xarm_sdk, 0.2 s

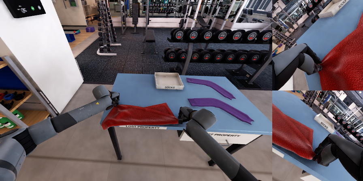R 550 -232 825, 9 1 -100, 99 4 9, 0, tips 16 33 123, 24 49 125, 6 48 125, -13 48 121. L 639 204 819, 0 -1 -100, -98 19 0, 2, tips 16 -33 124, 24 -51 125, 6 -51 125, -13 -49 121. Base. Camera 133 8 1404, 75 8 -66, 10 -99 0
right.set_servo_cartesian([550.2, -232.2, 825.2, 174.6, -0.6, 92.3])
right.set_gripper_position(0)
right.move_thumb(15.8, 33.4, 123.3)
right.move_index(23.7, 49.2, 124.5)
right.move_middle(5.6, 48.1, 124.6)
right.move_ring(-12.6, 47.7, 120.5)
left.set_servo_cartesian([639.4, 203.8, 818.8, -179.7, -0.6, -101.0])
left.set_gripper_position(14)
left.move_thumb(16.3, -33.2, 124.3)
left.move_index(23.8, -51.0, 125.1)
left.move_middle(5.6, -51.4, 124.9)
left.move_ring(-12.7, -49.1, 121.4)
base.move(0.0, 0.0, 0.0)

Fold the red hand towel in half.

right.set_servo_cartesian([550.8, -231.9, 824.8, 174.7, -0.5, 92.3])
right.set_gripper_position(1)
right.move_thumb(21.2, 69.6, 106.2)
right.move_index(21.6, 27.1, 113.2)
right.move_middle(5.6, 36.7, 118.9)
right.move_ring(-12.2, 48.4, 120.4)
left.set_servo_cartesian([637.3, 205.1, 812.4, -180.2, -0.6, -100.9])
left.set_gripper_position(0)
left.move_thumb(18.3, -51.2, 118.8)
left.move_index(22.8, -41.6, 121.6)
left.move_middle(5.6, -48.0, 123.0)
left.move_ring(-13.1, -47.4, 121.2)
